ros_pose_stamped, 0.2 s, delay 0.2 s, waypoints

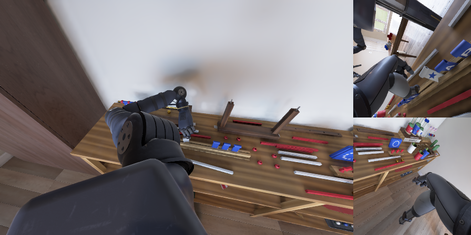R 511 -200 1177, 0 0 -100, 100 0 0, 96, tips 15 -12 123, 21 106 124, 4 106 125, -13 107 122, -28 104 102. L 275 413 964, 40 -25 -88, 52 85 -1, 20, tips 15 -22 124, 15 -70 126, 7 -44 74, -10 -40 66, -21 -39 60. Base. Head 70 46. Camera 78 76 1487, 24 65 -72, 94 -34 0
right_pose: {position: {x: 0.5110, y: -0.2005, z: 1.1768}, orientation: {x: -0.707, y: -0.707, z: 0.000, w: 0.000}}
right_gripper: {position: 0.0960}
right_thumb: {thumb_x: 0.0150, thumb_y: -0.0120, thumb_z: 0.1231}
right_index: {index_x: 0.0211, index_y: 0.1056, index_z: 0.1242}
right_middle: {middle_x: 0.0040, middle_y: 0.1063, middle_z: 0.1253}
right_ring: {ring_x: -0.0125, ring_y: 0.1067, ring_z: 0.1216}
right_little: {little_x: -0.0281, little_y: 0.1044, little_z: 0.1022}
left_pose: {position: {x: 0.2746, y: 0.4129, z: 0.9644}, orientation: {x: 0.263, y: 0.934, z: -0.069, w: 0.232}}
left_gripper: {position: 0.0195}
left_thumb: {thumb_x: 0.0148, thumb_y: -0.0225, thumb_z: 0.1240}
left_index: {index_x: 0.0150, index_y: -0.0704, index_z: 0.1256}
left_middle: {middle_x: 0.0066, middle_y: -0.0436, middle_z: 0.0740}
left_ring: {ring_x: -0.0096, ring_y: -0.0401, ring_z: 0.0661}
left_little: {little_x: -0.0214, little_y: -0.0391, little_z: 0.0597}
base: {forward: 0.0000, left: 0.0000, turn_left: 0.000}
head: {pan: 1.222, tilt: 0.801}

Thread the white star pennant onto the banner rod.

right_pose: {position: {x: 0.5108, y: -0.2003, z: 1.1765}, orientation: {x: -0.707, y: -0.707, z: 0.000, w: 0.000}}
left_pose: {position: {x: 0.2670, y: 0.4221, z: 0.9619}, orientation: {x: 0.263, y: 0.934, z: -0.065, w: 0.235}}
left_gripper: {position: 0.0192}
left_index: {index_x: 0.0146, index_y: -0.0704, index_z: 0.1256}
left_middle: {middle_x: 0.0065, middle_y: -0.0436, middle_z: 0.0740}
left_ring: {ring_x: -0.0096, ring_y: -0.0402, ring_z: 0.0656}
left_little: {little_x: -0.0216, little_y: -0.0391, little_z: 0.0600}
head: {pan: 1.220, tilt: 0.800}
